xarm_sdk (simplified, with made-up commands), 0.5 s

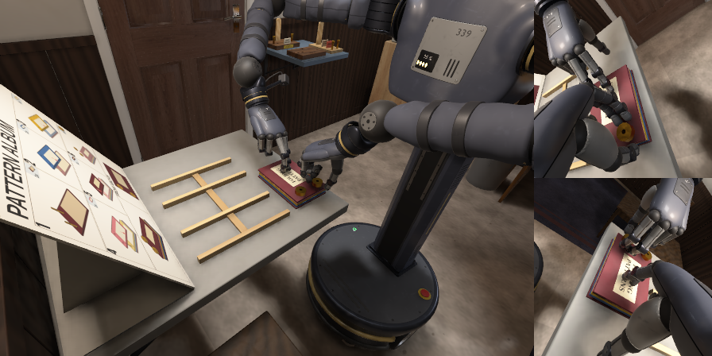R 454 -154 36, 2 5 -100, -4 100 5, 96, tips 15 -12 123, 24 106 124, 6 107 125, -10 41 66, -21 39 60. L 413 -11 41, 0 1 -100, -30 96 1, 32, tips 15 -23 125, 24 -70 125, 6 -70 125, -10 -41 66, -21 -39 59. Base. Camera 800 366 451, -42 -67 -61, -86 51 4
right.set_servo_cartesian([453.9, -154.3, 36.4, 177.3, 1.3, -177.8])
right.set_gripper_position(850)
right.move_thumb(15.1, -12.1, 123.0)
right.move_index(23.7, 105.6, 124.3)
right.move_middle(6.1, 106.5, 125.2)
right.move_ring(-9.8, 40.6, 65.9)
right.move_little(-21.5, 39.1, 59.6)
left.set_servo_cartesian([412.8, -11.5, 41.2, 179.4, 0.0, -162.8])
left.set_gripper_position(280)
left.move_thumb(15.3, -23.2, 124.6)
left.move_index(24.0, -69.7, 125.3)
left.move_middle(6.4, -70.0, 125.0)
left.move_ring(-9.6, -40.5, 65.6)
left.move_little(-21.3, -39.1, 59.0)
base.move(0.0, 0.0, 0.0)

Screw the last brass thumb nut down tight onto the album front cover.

right.set_servo_cartesian([453.0, -158.2, 23.3, 180.2, 0.3, -177.8])
right.set_gripper_position(781)
right.move_thumb(15.2, -11.4, 123.6)
right.move_index(23.9, 105.0, 124.7)
right.move_middle(5.4, 96.4, 127.9)
right.move_ring(-9.8, 40.6, 66.1)
right.move_little(-21.1, 39.2, 59.1)
left.set_servo_cartesian([417.0, -11.6, 40.6, 179.6, 0.3, -112.0])
left.move_thumb(15.5, -23.6, 124.7)
left.move_index(24.0, -69.8, 125.3)
left.move_middle(6.3, -69.8, 125.0)
left.move_ring(-9.6, -40.6, 65.4)
left.move_little(-21.0, -39.2, 58.9)
